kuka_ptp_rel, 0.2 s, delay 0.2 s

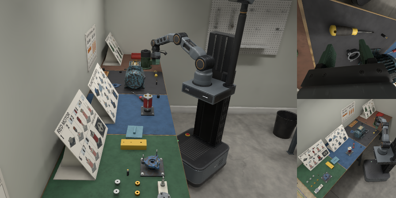R joints 96 59 56 9 82 -82, 35 -554 112, 18 27 -95, 25 92 31, 59. Torso joints 506. Base. Camera 1606 998 840, -62 -64 -45, -73 68 4

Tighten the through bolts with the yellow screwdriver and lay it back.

PTP_REL {A1 0.19, A2 1.25, A3 -1.47, A4 0.29, A5 0.41, A6 -8.41}
